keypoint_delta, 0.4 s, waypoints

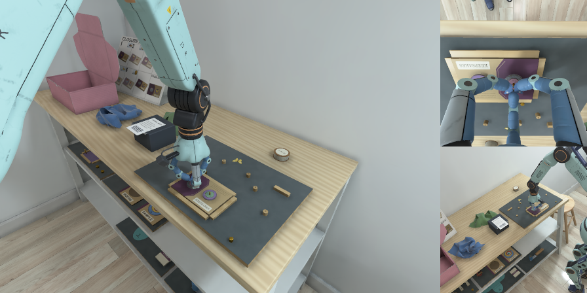R -62 441 506, 0 100 0, -31 0 95, 16, tips 0 -17 133, 14 8 133, -14 8 133. Base. Camera 483, 2 54 84, 100 -3 0

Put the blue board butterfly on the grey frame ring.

R500502500494499513504499485t500502499i496498498m503498498 B500500500
